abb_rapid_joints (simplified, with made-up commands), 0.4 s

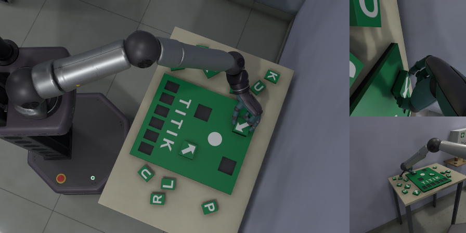R joints -13 78 -7 48 118 -60 -124, 725 -61 37, -29 -68 -68, 92 -40 1, 31, tips 15 14 124, 15 76 125, 6 45 63, -10 43 56, -22 42 51. Torso joints 706. Base. Camera 479 -350 1395, 0 23 -97, 100 -2 0
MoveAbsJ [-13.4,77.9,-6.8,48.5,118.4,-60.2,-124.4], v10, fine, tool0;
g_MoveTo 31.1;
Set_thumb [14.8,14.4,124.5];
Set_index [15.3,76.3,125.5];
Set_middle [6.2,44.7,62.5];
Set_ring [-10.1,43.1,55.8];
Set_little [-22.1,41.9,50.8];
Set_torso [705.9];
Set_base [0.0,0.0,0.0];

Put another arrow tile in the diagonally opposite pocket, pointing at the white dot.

MoveAbsJ [-13.1,78.0,-6.6,48.5,118.4,-59.8,-124.4], v10, fine, tool0;
g_MoveTo 15.9;
Set_thumb [16.1,29.7,122.3];
Set_index [16.6,61.0,122.9];
Set_middle [6.2,44.7,62.4];
Set_ring [-10.4,42.5,56.0];
Set_little [-21.7,41.9,50.7];
Set_base [-0.2,-0.1,0.0];
